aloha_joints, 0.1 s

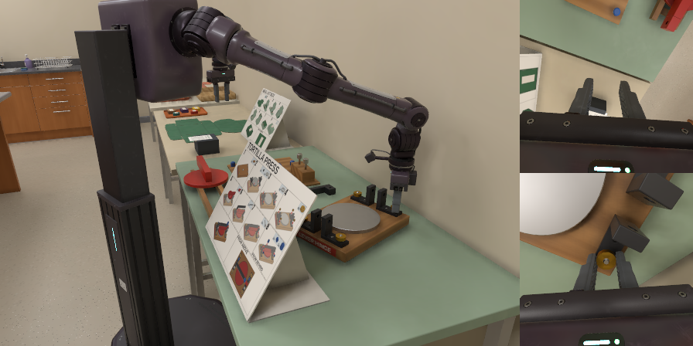R joints 45 57 -51 33 -70 -11 120, 437 -610 881, 0 0 -100, 90 44 0, 25. L joints 118 44 -125 108 -70 14 -130, 464 217 1099, -1 1 -100, -98 19 1, 35. Torso joints 877. Base. Camera -552 -1057 1396, 65 67 -37, 71 -70 -2
[2.051, 0.768, -2.176, 1.891, -1.225, 0.241, -2.269, 0.32, 0.790, 0.999, -0.895, 0.576, -1.227, -0.194, 2.089, 0.23, 0.877, 0.000, 0.000, 0.000]

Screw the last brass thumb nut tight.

[2.051, 0.769, -2.176, 1.892, -1.225, 0.241, -2.269, 0.32, 0.782, 1.006, -0.890, 0.593, -1.228, -0.193, 2.100, 0.00, 0.877, 0.000, 0.000, 0.000]
